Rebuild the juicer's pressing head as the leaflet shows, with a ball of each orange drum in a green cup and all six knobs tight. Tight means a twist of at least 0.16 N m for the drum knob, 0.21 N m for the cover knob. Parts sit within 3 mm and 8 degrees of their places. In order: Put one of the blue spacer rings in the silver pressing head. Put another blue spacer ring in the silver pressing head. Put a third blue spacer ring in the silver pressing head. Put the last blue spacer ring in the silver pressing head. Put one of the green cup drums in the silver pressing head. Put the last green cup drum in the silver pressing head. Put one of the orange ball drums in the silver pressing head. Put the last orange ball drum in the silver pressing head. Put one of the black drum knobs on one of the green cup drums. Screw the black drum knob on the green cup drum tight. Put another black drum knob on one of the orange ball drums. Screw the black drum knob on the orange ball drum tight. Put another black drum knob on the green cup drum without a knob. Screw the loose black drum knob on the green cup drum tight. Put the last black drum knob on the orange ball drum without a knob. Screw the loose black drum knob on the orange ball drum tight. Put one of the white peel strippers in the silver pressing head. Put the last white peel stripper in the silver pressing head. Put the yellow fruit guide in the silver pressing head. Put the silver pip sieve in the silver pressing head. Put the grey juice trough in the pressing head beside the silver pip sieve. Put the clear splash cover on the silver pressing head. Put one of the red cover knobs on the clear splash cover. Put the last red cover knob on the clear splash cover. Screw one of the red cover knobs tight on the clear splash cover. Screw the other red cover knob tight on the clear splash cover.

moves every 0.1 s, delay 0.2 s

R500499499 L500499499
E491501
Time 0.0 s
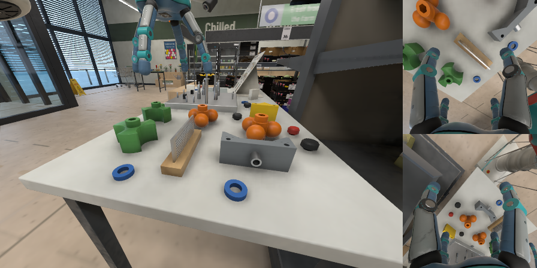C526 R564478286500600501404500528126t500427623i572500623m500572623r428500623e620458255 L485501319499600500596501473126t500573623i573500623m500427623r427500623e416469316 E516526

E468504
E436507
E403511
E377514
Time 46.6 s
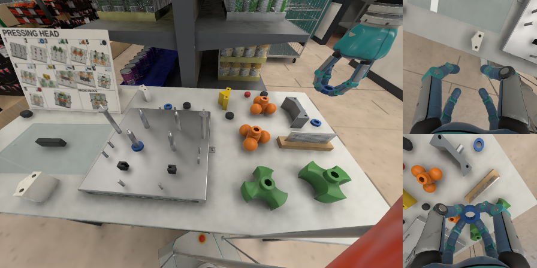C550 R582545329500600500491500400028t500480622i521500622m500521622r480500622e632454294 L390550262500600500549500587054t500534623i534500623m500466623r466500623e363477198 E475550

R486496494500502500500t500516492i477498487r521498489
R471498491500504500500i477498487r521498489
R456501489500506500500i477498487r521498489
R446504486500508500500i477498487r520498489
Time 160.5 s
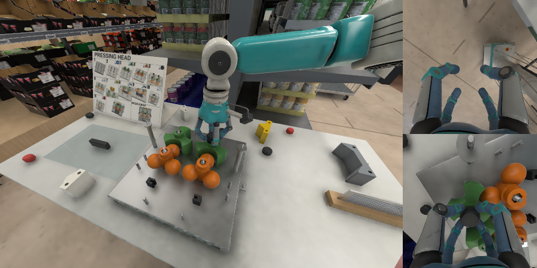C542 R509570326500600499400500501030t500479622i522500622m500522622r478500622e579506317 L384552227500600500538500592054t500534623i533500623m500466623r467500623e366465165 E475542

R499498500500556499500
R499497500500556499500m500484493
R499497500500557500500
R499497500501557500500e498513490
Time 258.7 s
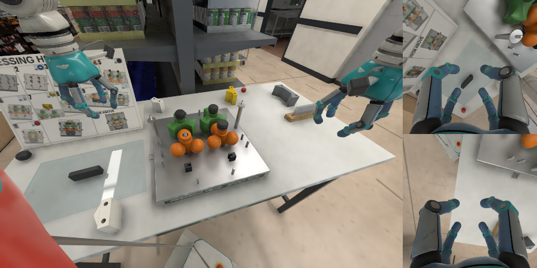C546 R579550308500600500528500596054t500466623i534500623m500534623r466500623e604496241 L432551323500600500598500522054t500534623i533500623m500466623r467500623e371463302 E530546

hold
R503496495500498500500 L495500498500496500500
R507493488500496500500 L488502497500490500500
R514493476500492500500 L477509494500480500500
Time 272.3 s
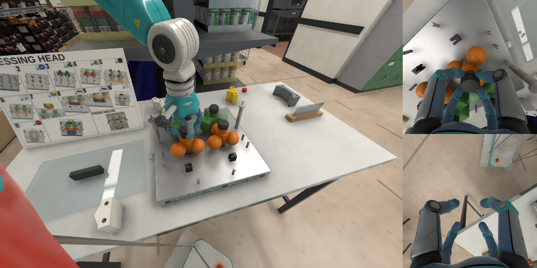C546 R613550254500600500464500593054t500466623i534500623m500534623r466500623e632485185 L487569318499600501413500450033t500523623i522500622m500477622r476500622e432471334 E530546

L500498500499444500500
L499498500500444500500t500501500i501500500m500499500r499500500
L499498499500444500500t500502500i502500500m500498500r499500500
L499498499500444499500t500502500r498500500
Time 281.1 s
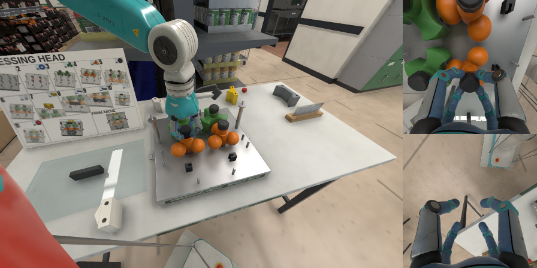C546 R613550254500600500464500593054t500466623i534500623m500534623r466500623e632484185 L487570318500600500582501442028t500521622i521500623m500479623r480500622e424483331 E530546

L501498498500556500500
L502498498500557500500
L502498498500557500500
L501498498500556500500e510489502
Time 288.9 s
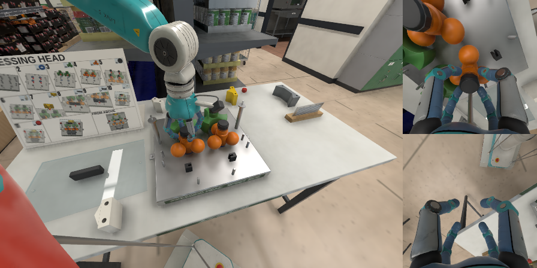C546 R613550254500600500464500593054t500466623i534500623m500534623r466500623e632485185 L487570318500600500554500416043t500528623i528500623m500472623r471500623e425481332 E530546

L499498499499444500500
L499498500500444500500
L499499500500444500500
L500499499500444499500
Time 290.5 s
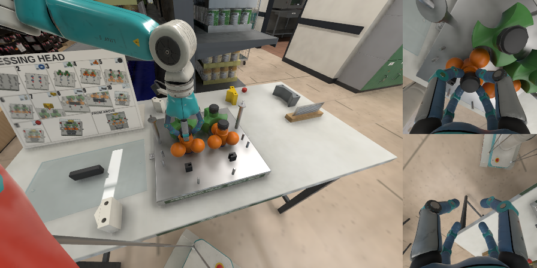C546 R613549254500600500464500593054t500466623i534500623m500534623r466500623e632484185 L487570318500600500492500600033t500523623i523500623m500477623r477500623e418498325 E530546

L500498499500557500500t500489496i487500495m500513495r513500495
L500498499500557500500
L500498499500556500500i487500495
L500498499501556500500e507485506
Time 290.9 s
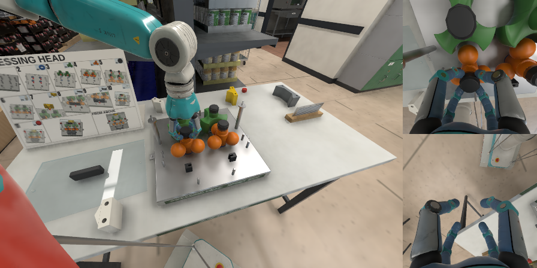C546 R613550254500600500464500593054t500466623i534500623m500534623r466500623e632485185 L487570318500600500567500574030t500521623i522500623m500479623r479500623e420492328 E530546

L500498499501557500500t500490495i486500494m500514494r513500495
L500498499500556500500t500489495
L501498499500556500500i485500494r513500494
L501498499500556500500i485500493r514500494
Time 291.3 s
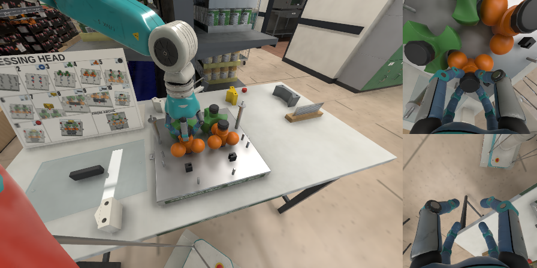C546 R613550254500600500464500593054t500466623i534500623m500534623r466500623e632485185 L487570318500600501600500501030t500521623i522500623m500478623r479500623e422486330 E530546

L501498499500557500500t500488495i484500493m500516493r515500493
L501498499500557500500t500487494i482500492m500518492r517500492e509486504
L501498499501556500500
L501498499501556500500
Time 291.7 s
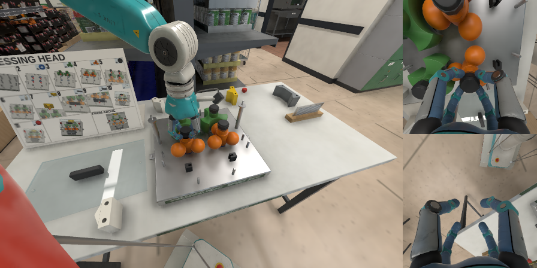C546 R613550254500600500464500593054t500466623i534500623m500534623r466500623e632484185 L487570318500600500568500427029t500521623i522500623m500478623r479500623e425482332 E530546

L501498499500557500500
L501498499500557500500
L501498498500556500500
L501498498500556500500e511487502
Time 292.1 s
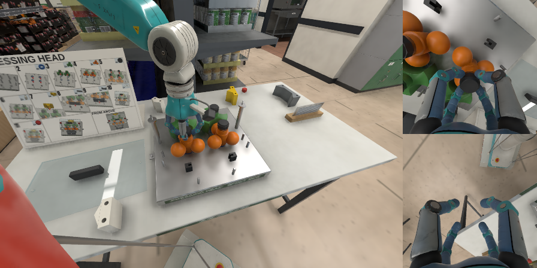C546 R613549254500600500464500593054t500466623i534500623m500534623r466500623e632484185 L487570318500600500492500400029t500521623i521500623m500479623r479500623e428477333 E530546

L501498498501557500500
L502498498501553500500
L502498498500533500500
L501498498500512500500
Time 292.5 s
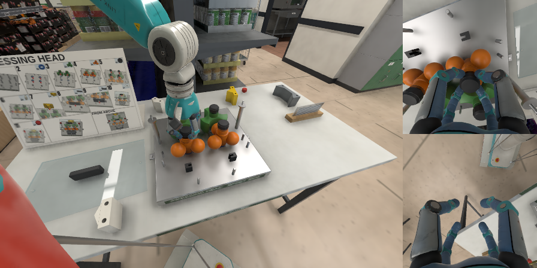C546 R613549254500600500464500593054t500466623i534500623m500534623r466500623e632484185 L487570318500600500421500438029t500521623i521500623m500479623r479500623e432472334 E530546

hold
hold
L501498498500501500500t500493497i491500496m500509496r509500496
L501498498500497500500t500501500i499500500m500501500r501500500
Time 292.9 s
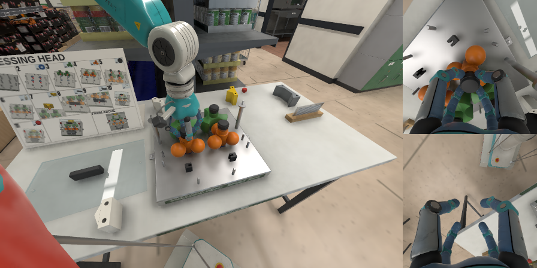C546 R613550254500600500464500593054t500466623i534500623m500534623r466500623e632484185 L487570318500600501407500464029t500521623i521500623m500479623r479500623e433470334 E530546

L501498498500478499500t500501500i501500500m500499500r499500500
L501498498499457499500t500502500i503500500m500497500r498500500
L500499499499446500500t500503500i504500500m500496500r497500500
L499499499500444500500t500505499i506500500m500494500r496500499
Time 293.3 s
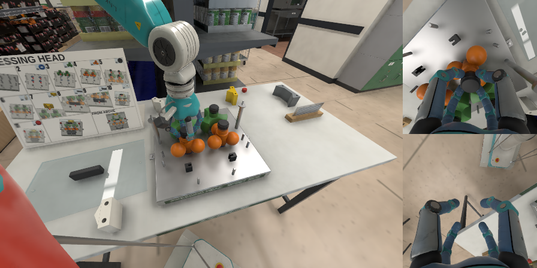C546 R613550254500600500464500593054t500466623i534500623m500534623r466500623e632484185 L487570318500600501412500453032t500523624i522500623m500478623r477500623e433471334 E530546

L499498500500445500500t500505499r496500499e492508499
L499498500500445500500t500503500
L500498500500444500500i502500500r499500500
L500498499500444499500
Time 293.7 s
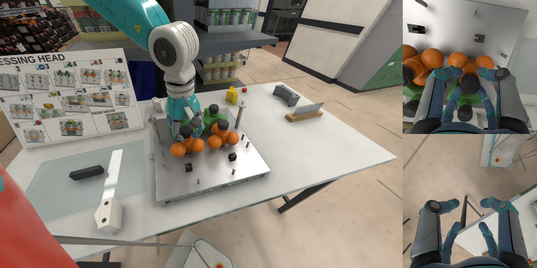C546 R613549254500600500464500593054t500466623i534500623m500534623r466500623e632484185 L487570318500600500472500404042t500528623i527500623m500473623r472500623e429475333 E530546

L499499499500445499500
L499499499500445500500
L500498500500445500500
L500498500500445500500e495509497
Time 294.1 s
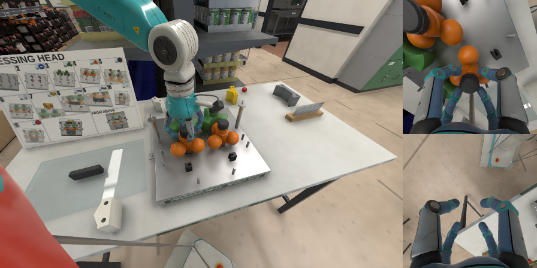C546 R613549254500600500464500593054t500466623i534500623m500534623r466500623e632484185 L487570318500600500551500414044t500529623i528500623m500472623r471500623e426480332 E530546

L499498500500444500500
L499498499500444499500
L500499499500445499500
L500498500500449500500t500495500i497500500m500504500r503500500
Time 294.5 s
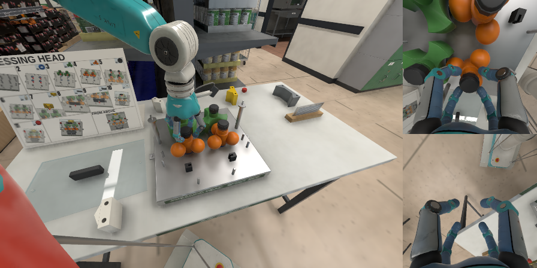C546 R613549254500600500464500593054t500466623i534500623m500534623r466500623e632484185 L487570318499600500598501478044t500529623i529500623m500472623r471500623e423485331 E530546

L500498499500468500500t500489500i489500500m500511500r511500500
L499499499500492500500t500495498i493500498m500507498r506500498
L499499499500519500500t500498500i498500500m500502500r501500500
L500498499500540500500r501500501e506487505
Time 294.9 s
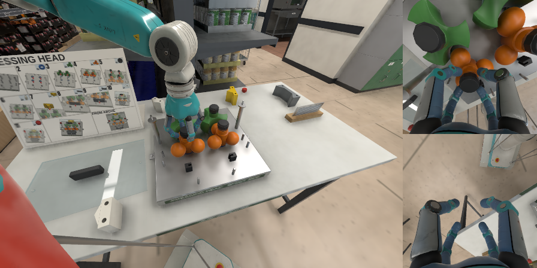C546 R613550254500600500464500593054t500466623i534500623m500534623r466500623e632484185 L487570318500600500590500544036t500524623i526500623m500475623r474500623e421490329 E530546

L501498499500549500500t500492498i490500497m500509497r509500498
L500498499501551500500t500485493i479500491m500521491r520500491
L500498500501551500500t500482490i474500486m500527485r525500486
L500498500500551500500t500483492m500526486r523500487
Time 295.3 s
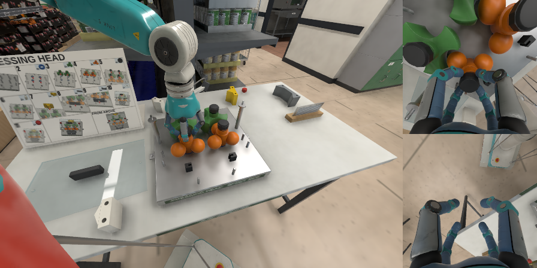C546 R613549254500600500464500593054t500466623i534500623m500534623r466500623e632484185 L487570318500600500600500500032t500522623i523500623m500477623r478500623e423486330 E530546

L500497500500551500500t500484492i476500487
L501497499500551500500
L501497499500551500500e508488503
L501497499500549500500
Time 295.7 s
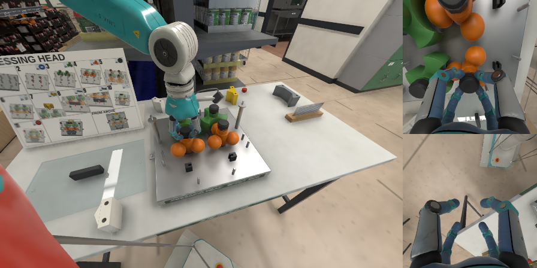C546 R613549254500600500464500593054t500466623i534500623m500534623r466500623e632484185 L487570318500600500573500432028t500520622i521500622m500479622r480500622e425482332 E530546

L500498501501533500500
Lt500489494
Lt500487493i477499487m500529483
Li477499488r524499487
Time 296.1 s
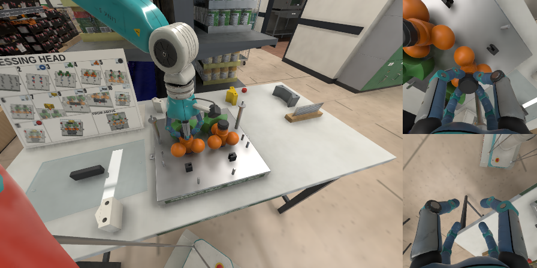C546 R613550254500600500464500593054t500466623i534500623m500534623r466500623e632485185 L487570318500600500521500402028t500518622i520500622m500476623r479500622e427479333 E530546

Lt500490495i482499491m500522489r519499491
Lt500496499i494500498m500508498r507500498
Lt500501500i501500500m500499500r499500500
Lt500502500i502500500m500498500r498500500
L500498500t500503500i503500500m500497500r498500500
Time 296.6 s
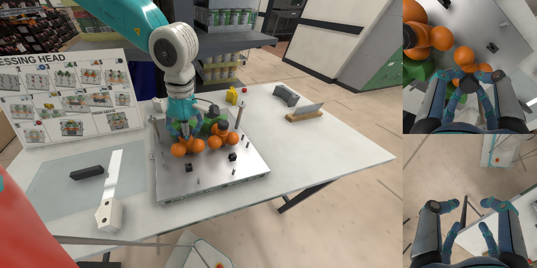C546 R613550254500600500464500593054t500466623i534500623m500534623r466500623e632485185 L487570318500600500518500402029t500519622i521500622m500477624r478500623e427479333 E530546

Lt500503500i504500500m500496500r497500500
Lt500506500i505500501m500496500r495500500
Li505500501
Lt500504501
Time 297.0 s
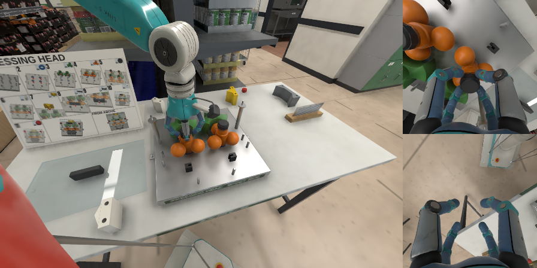C546 R613550254500600500464500593054t500466623i534500623m500534623r466500623e632485185 L487570318500600500518500402037t500523622i524500622m500473624r475500623e427478332 E530546

Lr499500500
hold
Lt500501500
L500497499
L500490499
L499482499500499500500t500502500i502500500m500498500r498500500
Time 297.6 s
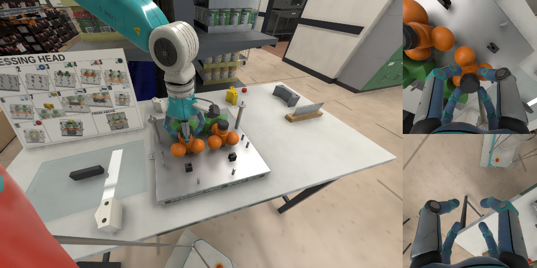C546 R613550254500600500464500593054t500466623i534500623m500534623r466500623e632485185 L487570318500600500518500402044t500528623i528500623m500471624r471500623e427479332 E530546

L499472500500493500500
L500465500500485500500t500504500i504500500m500496500r496500500
L500464499500481500500t500504500i504500500m500496500r496500500
L499468498500481500500e495482500
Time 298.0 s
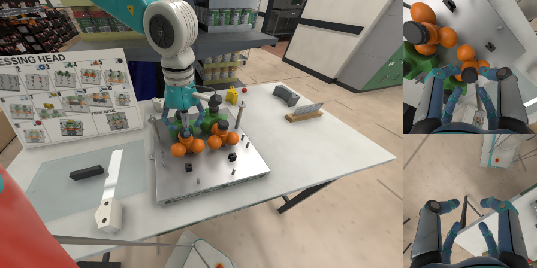C546 R613550254500600500464500593054t500466623i534500623m500534623r466500623e632485185 L487562318500600500525500403047t500530623i530500623m500470624r470500623e426475333 E530546

L498476497500485500500i502500500e496486500
L497486497500490500500e496491500
L497497498499493500500
L499502500500494500500
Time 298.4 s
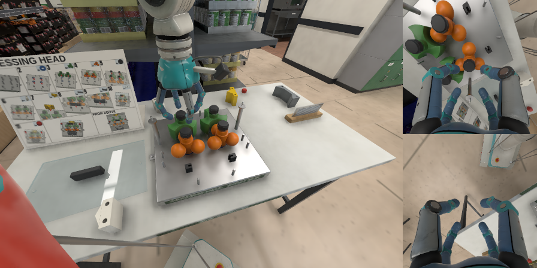C546 R613550254500600500464500593054t500466623i534500623m500534623r466500623e632484185 L487551318500600500548500412054t500534623i533500623m500466624r466500623e423467333 E530546

L499504499500496500500
hold
hold
hold
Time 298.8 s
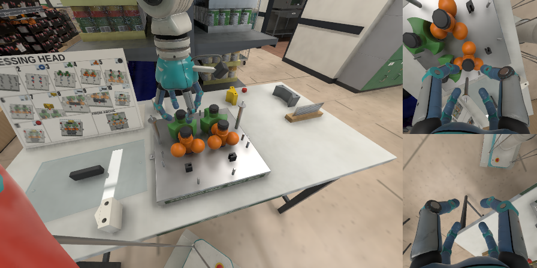C546 R613550254500600500464500593054t500466623i534500623m500534623r466500623e632485185 L487551317500600500554500416054t500534623i533500623m500466624r466500623e422468333 E530546

B500500497
B501500487
B503500472
R500498498 L501498499 B504499457
B504498446
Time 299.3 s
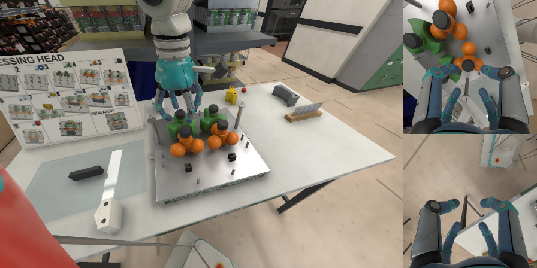C546 R613550254500600500464500593054t500466623i534500623m500534623r466500623e632485185 L486551317500600500554500416054t500534623i533500623m500466624r466500623e422468333 E530546

R501499499 B505497437
R500499499 B507495432
B508493430
L501499500 B507491433
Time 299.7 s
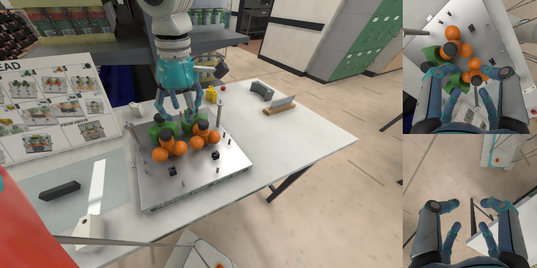C546 R613550254500600500464500593054t500466623i534500623m500534623r466500623e632484185 L487551317500600500554500416054t500534623i533500623m500466624r466500623e423468333 E530546

B506489439
B505486446
B504484454
B502482465
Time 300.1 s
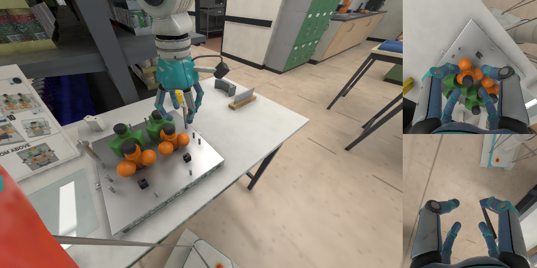C546 R613550253500600500464500593054t500466623i534500623m500534623r466500623e632484185 L487551317500600500554500416054t500534623i533500623m500466624r466500623e423468333 E530546

B501480476
R499498500 B499479486
B500478498
B508478502
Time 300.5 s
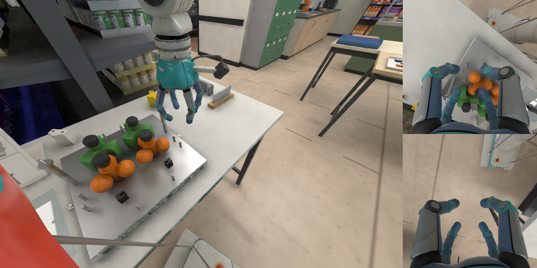C546 R613550253500600500464500593054t500466623i534500623m500534623r466500623e632484184 L487551317500600500554500416054t500534623i533500623m500466624r466500623e423468333 E530546

B521477506
R502500503 L502500502 B533478516
B544480520
R500499504 L500500503 B552481521
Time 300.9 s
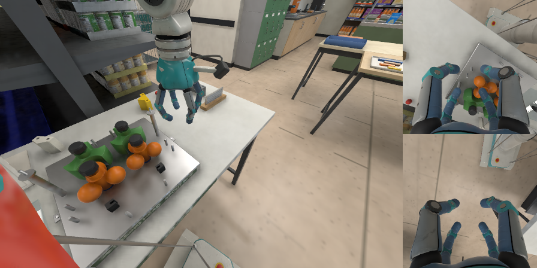C545 R613549254501600501464499593054t500466623i534500623m500534623r466500623e633485186 L487551318500600501554500416054t500534623i533500623m500466624r466500623e424468335 E530546

B557482521
B558483522
L499498499 B556484522
B550485523
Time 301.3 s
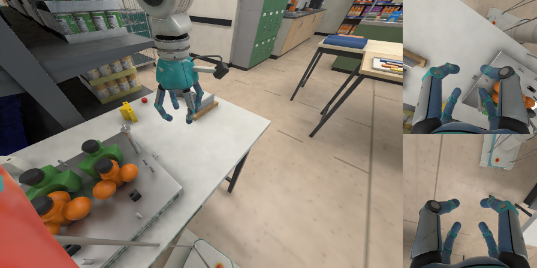C546 R613550254500600500464500593054t500466623i534500623m500534623r466500623e632485185 L487551317500600500554500416054t500534623i533500623m500466624r466500623e423468333 E530546

R499498499 B542485523
B530486523
B517486524
B505486526
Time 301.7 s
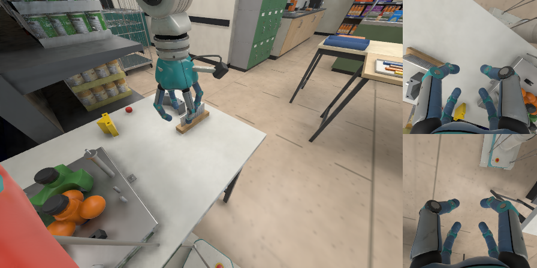C546 R613550254500600500464500593054t500466623i534500623m500534623r466500623e632484184 L486551317500600500554500416054t500534623i533500623m500466624r466500623e422467332 E530546

B498486530
B496488526
B497489530
B498490541
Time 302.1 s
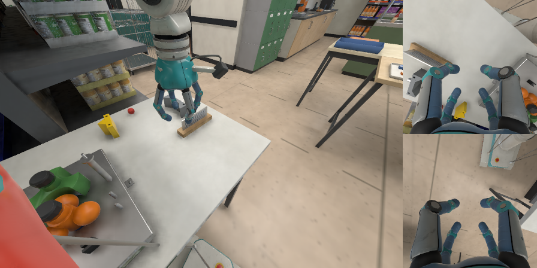C546 R613549254500600500464500593054t500466623i534500623m500534623r466500623e632485185 L486551317500600500554500416054t500534623i533500623m500466624r466500623e422468333 E530546

B498491552
R499498501500499500500 L498499500 B498492561
L498498499500499500500 B498494567
B499497572
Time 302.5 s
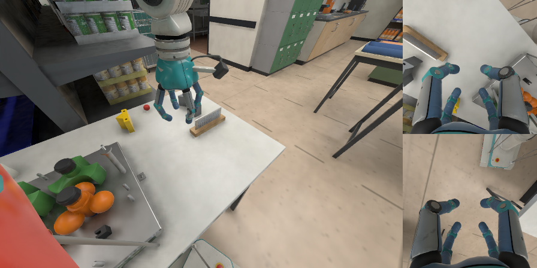C546 R613550254500600500464500593054t500466623i534500623m500534623r466500623e632485185 L486551317500600500554500416054t500534623i533500623m500466624r466500623e422468333 E530546

R499499500 B500499575
B500501579
B501503580
B502506577
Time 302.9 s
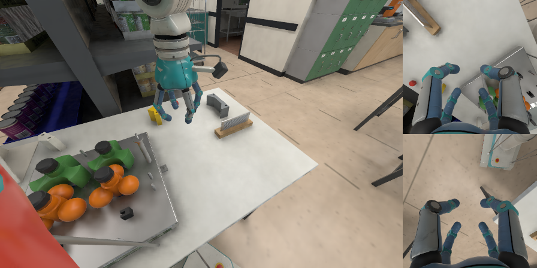C546 R613550254500600500463500593054t500466623i534500623m500534623r466500623e632485185 L486551317500600500555500416054t500534623i533500623m500466624r466500623e422468333 E530546

B503508575
R500498501 L500499501 B503510572
B503513563
B502515550
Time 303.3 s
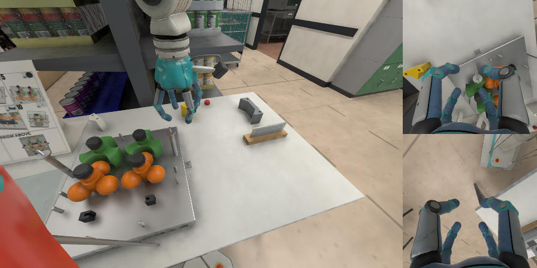C546 R613550254500600500463500593054t500466623i534500623m500534623r466500623e632485186 L486551317500600500555500416054t500534623i533500623m500466624r466500623e422468333 E530546

B501517539
R500499498 B501518532
B500520525
R500499500 B499521513
